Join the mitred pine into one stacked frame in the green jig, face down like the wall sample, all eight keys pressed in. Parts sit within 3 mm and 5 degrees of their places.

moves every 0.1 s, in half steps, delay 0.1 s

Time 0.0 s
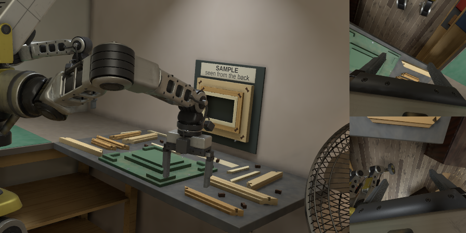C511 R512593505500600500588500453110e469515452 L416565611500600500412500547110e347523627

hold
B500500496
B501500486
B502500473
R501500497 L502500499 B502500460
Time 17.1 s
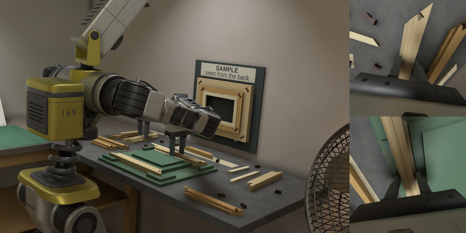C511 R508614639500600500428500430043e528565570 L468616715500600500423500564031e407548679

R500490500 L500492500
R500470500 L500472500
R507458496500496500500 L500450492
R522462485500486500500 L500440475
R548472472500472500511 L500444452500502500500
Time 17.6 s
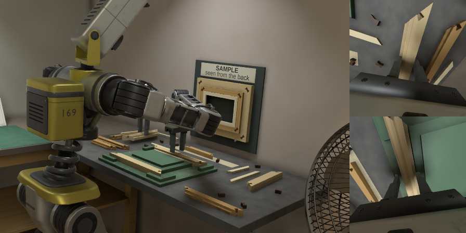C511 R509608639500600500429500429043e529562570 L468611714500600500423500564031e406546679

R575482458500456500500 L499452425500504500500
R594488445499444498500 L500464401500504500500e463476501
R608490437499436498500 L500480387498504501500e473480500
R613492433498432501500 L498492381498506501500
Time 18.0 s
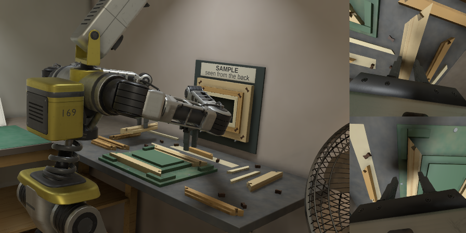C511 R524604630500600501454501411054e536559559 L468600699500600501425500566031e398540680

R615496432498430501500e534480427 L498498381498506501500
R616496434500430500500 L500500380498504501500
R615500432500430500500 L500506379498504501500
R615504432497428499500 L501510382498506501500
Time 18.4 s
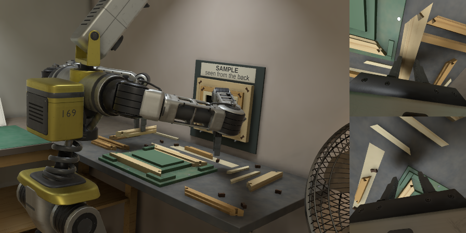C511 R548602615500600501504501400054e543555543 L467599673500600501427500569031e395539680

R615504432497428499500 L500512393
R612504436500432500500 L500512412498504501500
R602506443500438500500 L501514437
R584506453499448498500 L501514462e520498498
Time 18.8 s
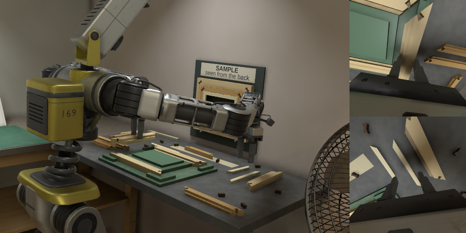C511 R573603599499600500553500415054e545554533 L466601650500600500430500571031e401540680

R559504467499462498500e503486495 L500512485
R535502478499476498500e501490497 L501506496499502498500
R514504491
R502506499 L501500502500500500500
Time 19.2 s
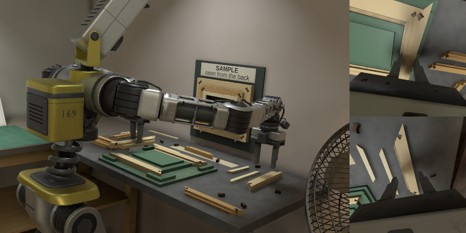C511 R586604591500600500575500434054e546552532 L466604645500600500430500572031e403540680

R501504502 L501500502
R500502500500500500500
hold
hold
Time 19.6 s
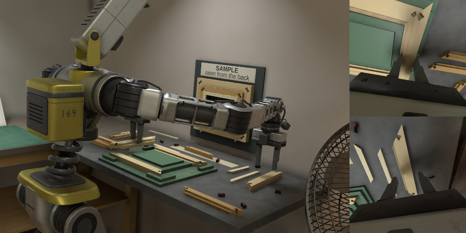C511 R587605591500600500576500435054e546552532 L466604646500600500430500572031e403540680

R498522501 L500516500
R498544501 L500530500
R498548501 L500530500
R500538500 L502522499
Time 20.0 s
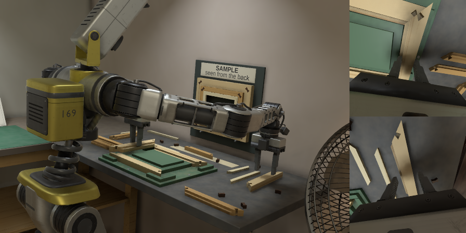C511 R587611591500600500576500435054e545554532 L466608646500600500430500572031e403541680

R500526500 L501520497
R500516500500500500460 L501520497
R500506500500500500460 L500516500
R500502500500500500464 L500510500
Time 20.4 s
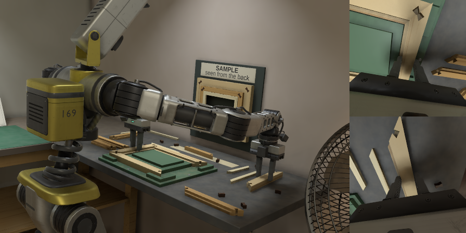C511 R587616591500600500576500435031e545557532 L466612645500600500430500572031e404544680

L500506500
L500502500
hold
hold
hold
L500500500
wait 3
L500500500500500500512
hold
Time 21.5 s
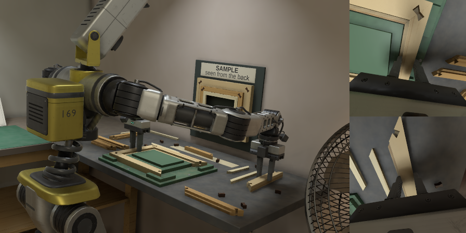C511 R587616591500600500576500435031e545557532 L466613645500600500430500572031e404544680

hold
hold
R500492500 L500492500
R500472500 L500472500
R494450500 L502460508502502499500
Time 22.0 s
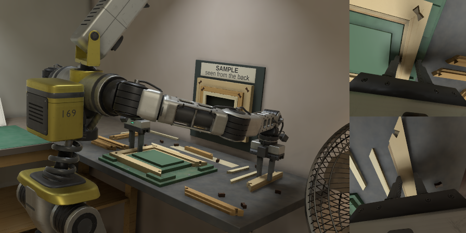C511 R586616591500600500576500435031e545557532 L466613645500600500430500572043e404544680

R473442502 L503464524500506500500
R449442504500502500500 L508474546500512500500
R420450506500504500500 L512484572500518500500
R397464505501504502500 L517492593500524500500
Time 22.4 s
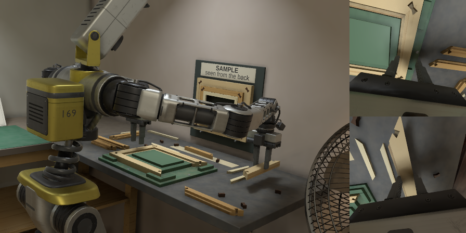C511 R581604591500600500576500435031e546553528 L468605650500600500434500575043e402541680

R382478506501504502500 L519496607500528500500
R375490508501504502500e500502485 L519500607500528500500
R373498509499504503500e499504498 L517500600500526500500
R372502507499506503500e499506511 L516502583502522499500
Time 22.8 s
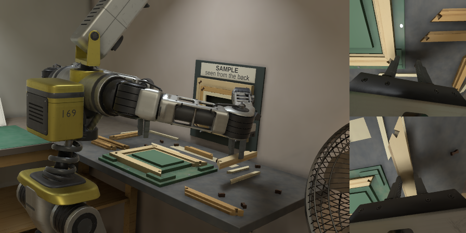C511 R556599593501600500574500433031e546553522 L472604672500600499449501586043e400541680

R370508507e499510517 L512502557502516499500
R375510508501504502500 L506504534
R387512508501504502500 L503504516502504499500
R406514507 L501506504
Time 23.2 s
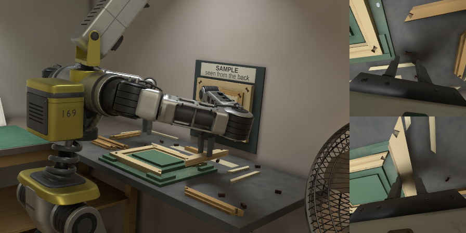C511 R529600595500600500571500430031e546555526 L474604686500600500460501592043e403542680

R432516505499502503500 L500504500500500500500
R459514502500502500500
R484510501
R496506499
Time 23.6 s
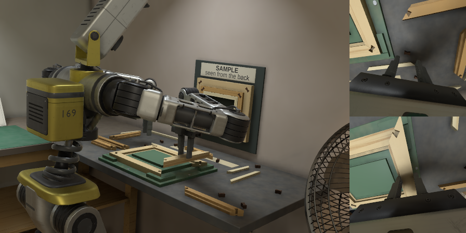C511 R514603597500600500570500429031e545558532 L474605686500600500461500592043e403542680

hold
hold
R501500502
hold
hold
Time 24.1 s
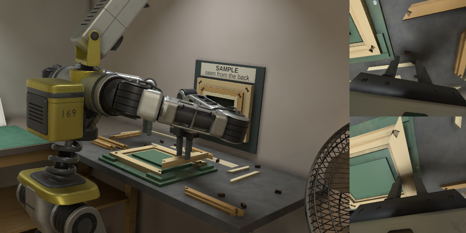C511 R513604597500600500570500429031e545559532 L475605686500600500461500592043e403542680

R500516500 L501532497
R500530500 L501560496500498500500
R501532502 L499562496
R499524503 L499542498
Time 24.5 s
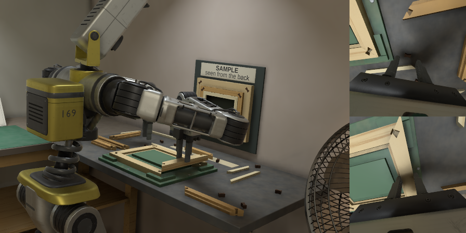C511 R513607597500600500570500429031e544560532 L475612686500600500460500592043e404545680

R496520501 L500526500
R498518501 L500516500500500500460
R500516500 L500508500500500500460
R500510500 L500500500500500500472
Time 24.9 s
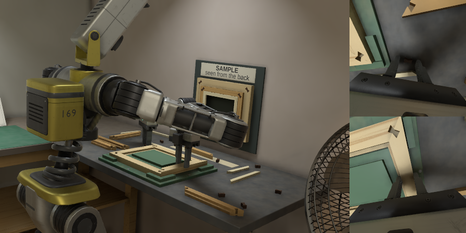C511 R513612597500600500570500429031e544563532 L475618686500600500460500592028e404548679

R500504500
hold
R500502500500500500500 L500500500
hold
hold
R500502500500500500512
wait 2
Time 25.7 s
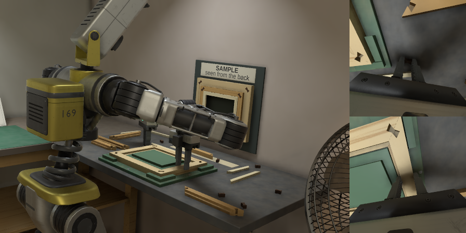C511 R513613597500600500570500429031e543563532 L475618686500600500460500592018e404548679

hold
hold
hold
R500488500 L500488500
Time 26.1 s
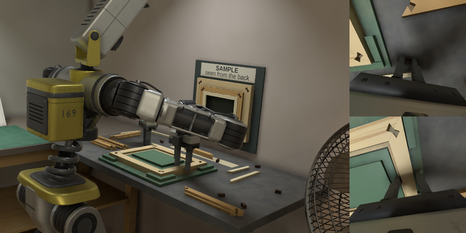C511 R513613597500600500570500429043e543563532 L475618686500600500460500592018e404548679

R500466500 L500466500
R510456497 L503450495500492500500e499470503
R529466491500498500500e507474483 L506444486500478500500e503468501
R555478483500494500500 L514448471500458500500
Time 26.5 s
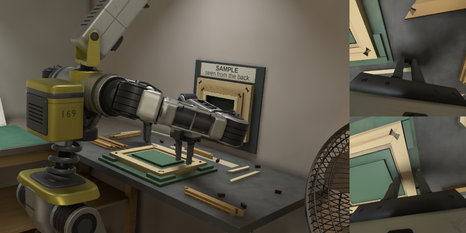C511 R515607597500600500570500429043e544561532 L475611685500600500455500590019e404545680

R581486472500492500500 L522460455500438500500
R601490466500490500500 L527476445501424502500
R612490463500488500500 L529490439500414500500
R618492461500488500500 L527500439500414500500
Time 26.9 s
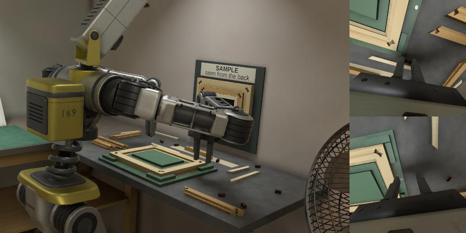C511 R533604590500600500575500434043e545556521 L479603675500600501419499558018e407541679

R619494458500488500500 L525502446500422500500
R620498460499488498500 L522500457500436500500
R618502461499488498500 L516498470499456498500
R618502461499488498500 L507500483499474498500
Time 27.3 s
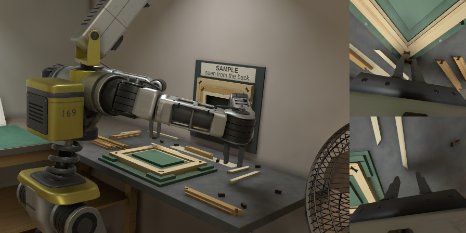C511 R559603581500600500580500441043e544554511 L484603664500600501400500509018e414540678

R618504461499488498500 L502502493
R612506463499488498500e503490510 L499504498
R602506466500490500500 L500504500
R582504474499492498500
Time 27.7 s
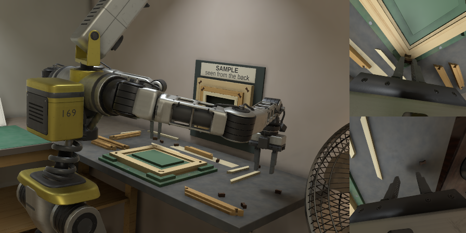C511 R584604571499600500585501447043e544552511 L485603662500600501400500501018e415541678

R555504483499494498500
R531504492
R512504498
R503504501
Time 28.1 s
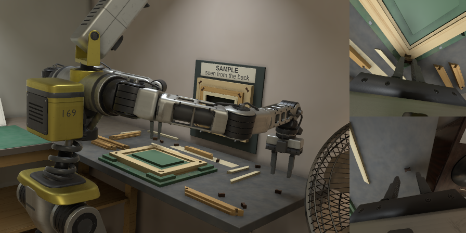C511 R594604567499600500587500450043e545552515 L485604662500600501400500501018e415541678

R499504503
hold
hold
R500500500
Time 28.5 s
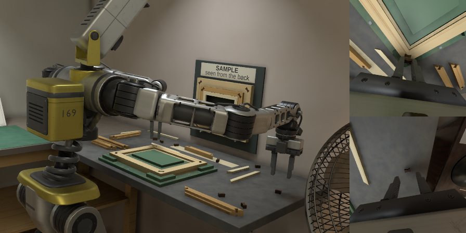C511 R594605568500600500587500450043e545552515 L485604662500600501400500501018e415541678

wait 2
R497532499 L500516500e502498499
R495562497 L500532500
R497562499 L500530500
R500542500 L500522500
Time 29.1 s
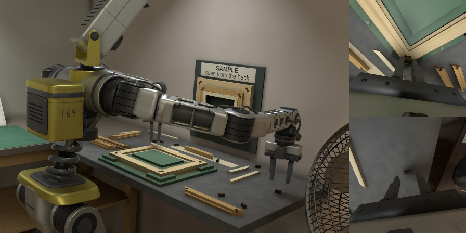C511 R594612567500600500587500450043e545554515 L485607662500600501400500502018e415541677

R500524500 L500516500
R500514500 L500512500
R500506500 L500508500
hold
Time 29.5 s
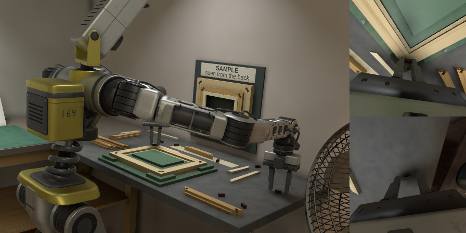C511 R594618568500600500587500450043e544557515 L485611662500600501400500501018e415543677

hold
R500500500500502500460
R500500500500502500460
R500500500500500500460
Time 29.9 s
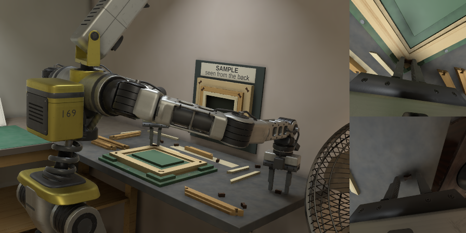C511 R594618568500600500587500450041e544557515 L485611662500600501400500501018e415543677

hold
hold
hold
L500500500500500500510
L500500500500500500507
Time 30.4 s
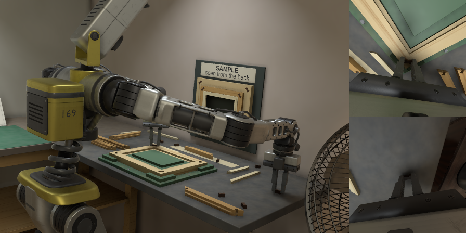C511 R594619568500600500587500450019e544557515 L485611662500600501400500502018e415543677

hold
hold
L500496500
L500488500
L500484500498500501483
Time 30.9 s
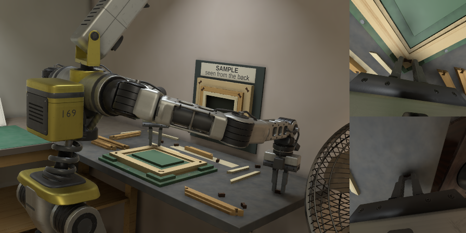C511 R594619568500600500587500450019e544557515 L485611662500600501400500502025e415543677

hold
hold
hold
R500488500 L500506500
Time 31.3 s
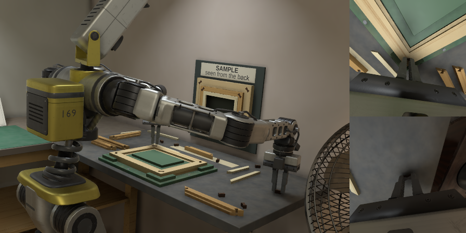C511 R594618568500600500587500450019e544557515 L485609662500600500400500501007e415542677

R500468500 L500516500
R490450501500498500500 L500522500
R470442503500496500500 L500520500
R443446505500492500500 L500518500
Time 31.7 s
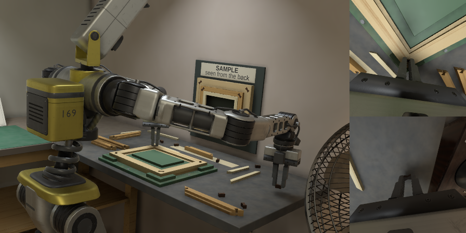C511 R593612568500600500587500450019e545555514 L485611662500600500400500501007e415544677

R417458509500488500500e496478459 L499520498
R397472511501484502500 L499508498
R383484514499482503500 L499488498
R376492514499482503500 L500470506500492500500
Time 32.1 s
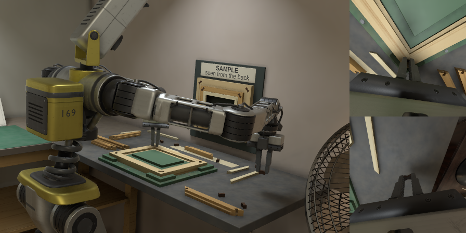C511 R576602570501600500591499458019e543551505 L485612662500600500400500501007e416544677

R374494512501482502500 L502460520500476500500
R372498513501482502500 L504470539500456500535
R375502514499480503500 L506484559500436500500
R375502514499480503500 L506492573500418500500
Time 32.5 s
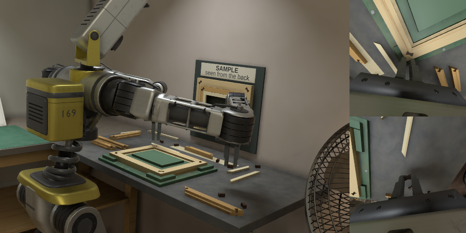C511 R549601573501600500596499471019e542551501 L485605667500600500401500484025e415541678

R373504515501482502500 L508494579500408500500
R373508515501482502500e511512547 L511496582500406500500
R374510512499480503500e510514566 L510498585502404499500
R380508512501482502500 L508500586502404499500
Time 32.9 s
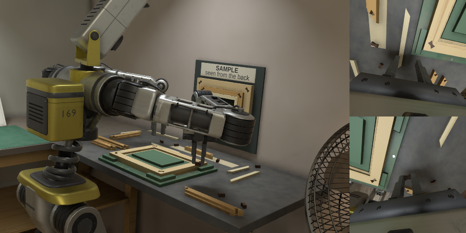C511 R522602577501600500599499485019e544554508 L488604683500600499432499426042e416541677

R390506511501484502500 L509502583500404500500
R413502509499488503500 L508504579500410500500
R440500508501492502500 L508502573503418501500
R466502504501494502500 L506502559503434501500
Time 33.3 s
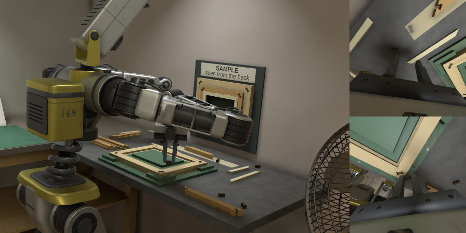C511 R499603579500600500600500496019e545558525 L490604702500600499498499400042e423543675

R487504500 L506502538502454499500
R498504501 L505502522502474499500
L503504510
R500502500
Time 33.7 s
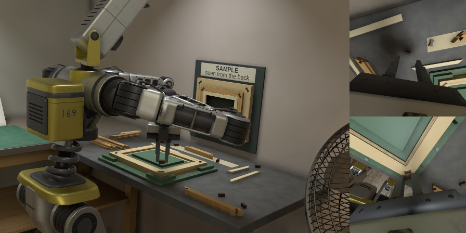C511 R495603580500600500600500499019e545559529 L491604711500600500535500406042e432544670

hold
L500502500500500500500
hold
L500500500
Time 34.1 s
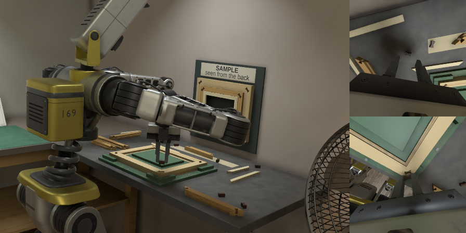C511 R495604580500600500600500499019e545559529 L491605711500600500535500406042e432545670

hold
hold
R500518500502498499500 L499532498
R500532500504496499500 L501562496500502500500
R500530500 L501562496
